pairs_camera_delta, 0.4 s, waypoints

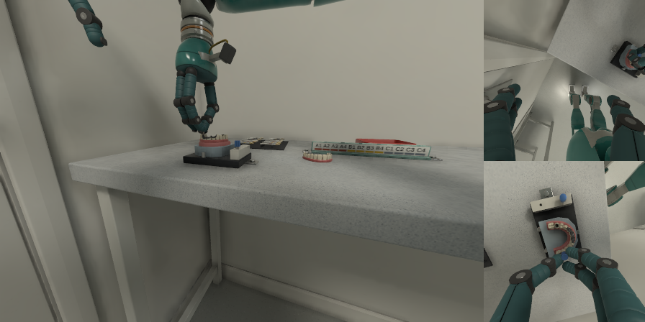R -84 -74 328, -1 99 16, -49 14 -86, 0, tips 0 -10 146, 12 10 147, -12 4 145. L -267 -166 205, 0 97 24, 99 -2 10, 126, tips 0 75 145, 12 -74 147, -12 -74 147. Base. Camera 80, 0 -97 -24

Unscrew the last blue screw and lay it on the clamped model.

R: position x=+0 y=-1 z=-2 rotation rx=+0.0 ry=-3.4 rz=-0.9 thumb thumb_x=+0 thumb_y=+5 thumb_z=-2 index index_x=+0 index_y=-8 index_z=-2 middle middle_x=+0 middle_y=+0 middle_z=+0 | L: position x=+0 y=+0 z=+0 | base forward=+0 left=+0 turn_left=+0.0
